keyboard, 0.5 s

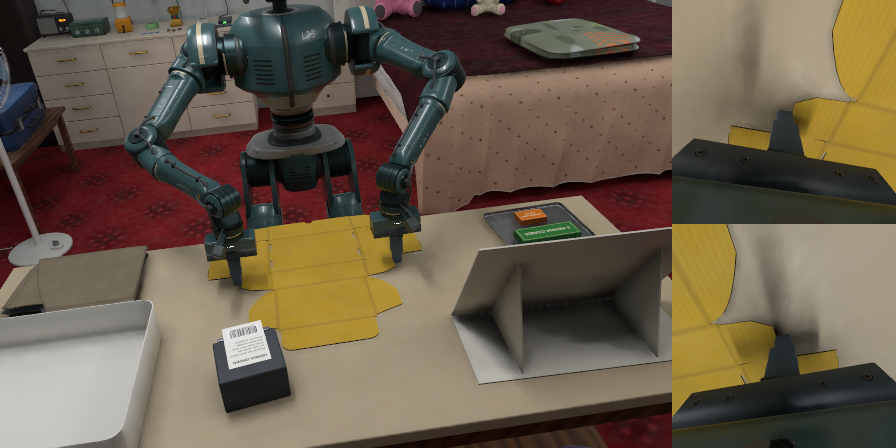R -292 776 1094, -2 100 1, -99 -2 -15, 0. L 86 776 1146, 2 100 -1, -99 2 -14, 0. Base. Camera 1593, -4 51 86, 100 8 0

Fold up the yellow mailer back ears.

R> d14 r31 w2 k2 j10 L> a14 r31 s2 i2 l10
